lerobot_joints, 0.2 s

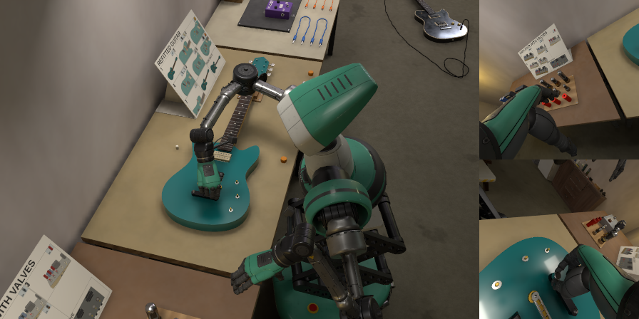R joints 112 44 -93 109 117 -61 -39, 449 -21 77, 0 -3 -100, -15 99 -3, 3, tips 14 33 124, 16 59 125, 7 44 67, -10 40 60, -21 40 54. L joints 0 70 73 128 92 -112 20, 337 416 258, 0 0 -100, -100 0 0, 96, tips 15 12 123, 21 -106 124, 4 -106 125, -13 -107 122, -28 -104 102. Torso joints 144. Base. Camera 393 1038 1400, -2 -68 -74, -100 6 -3
{"right_j1.pos": 111.7, "right_j2.pos": 43.9, "right_j3.pos": -93.4, "right_j4.pos": 109.0, "right_j5.pos": 116.5, "right_j6.pos": -60.8, "right_j7.pos": -39.4, "right_grip.pos": 3, "right_thumb_x.pos": 14.1, "right_thumb_y.pos": 33.1, "right_thumb_z.pos": 123.9, "right_index_x.pos": 15.7, "right_index_y.pos": 58.6, "right_index_z.pos": 125.3, "right_middle_x.pos": 6.7, "right_middle_y.pos": 43.7, "right_middle_z.pos": 67.4, "right_ring_x.pos": -9.7, "right_ring_y.pos": 40.0, "right_ring_z.pos": 59.7, "right_little_x.pos": -21.2, "right_little_y.pos": 39.8, "right_little_z.pos": 54.5, "left_j1.pos": -0.1, "left_j2.pos": 69.7, "left_j3.pos": 73.0, "left_j4.pos": 127.7, "left_j5.pos": 91.7, "left_j6.pos": -112.5, "left_j7.pos": 19.7, "left_grip.pos": 100, "left_thumb_x.pos": 15.0, "left_thumb_y.pos": 12.0, "left_thumb_z.pos": 123.1, "left_index_x.pos": 21.1, "left_index_y.pos": -105.7, "left_index_z.pos": 124.2, "left_middle_x.pos": 4.0, "left_middle_y.pos": -106.2, "left_middle_z.pos": 125.3, "left_ring_x.pos": -12.5, "left_ring_y.pos": -106.9, "left_ring_z.pos": 121.5, "left_little_x.pos": -28.2, "left_little_y.pos": -104.4, "left_little_z.pos": 102.2, "t1.pos": 144.2, "forward.pos": 0.0, "left.pos": 0.0, "turn_left.pos": 0.0}

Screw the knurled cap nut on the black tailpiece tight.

{"right_j1.pos": 120.6, "right_j2.pos": 48.7, "right_j3.pos": -102.2, "right_j4.pos": 120.2, "right_j5.pos": 100.3, "right_j6.pos": -48.1, "right_j7.pos": -3.5, "right_grip.pos": 0, "right_thumb_x.pos": 17.4, "right_thumb_y.pos": 44.7, "right_thumb_z.pos": 120.7, "right_index_x.pos": 17.5, "right_index_y.pos": 45.7, "right_index_z.pos": 120.7, "right_middle_x.pos": 6.7, "right_middle_y.pos": 43.6, "right_middle_z.pos": 65.1, "right_ring_x.pos": -9.7, "right_ring_y.pos": 41.1, "right_ring_z.pos": 57.4, "right_little_x.pos": -21.2, "right_little_y.pos": 40.8, "right_little_z.pos": 53.1, "left_j1.pos": -0.1, "left_j2.pos": 69.8, "left_j3.pos": 73.0, "left_j4.pos": 127.6, "left_j5.pos": 91.8, "left_j6.pos": -112.5, "left_j7.pos": 19.8, "left_grip.pos": 100, "left_thumb_x.pos": 15.0, "left_thumb_y.pos": 12.0, "left_thumb_z.pos": 123.1, "left_index_x.pos": 21.1, "left_index_y.pos": -105.7, "left_index_z.pos": 124.2, "left_middle_x.pos": 4.0, "left_middle_y.pos": -106.2, "left_middle_z.pos": 125.3, "left_ring_x.pos": -12.5, "left_ring_y.pos": -106.9, "left_ring_z.pos": 121.5, "left_little_x.pos": -28.1, "left_little_y.pos": -104.4, "left_little_z.pos": 102.2, "t1.pos": 143.7, "forward.pos": -0.1, "left.pos": 0.0, "turn_left.pos": 0.0}
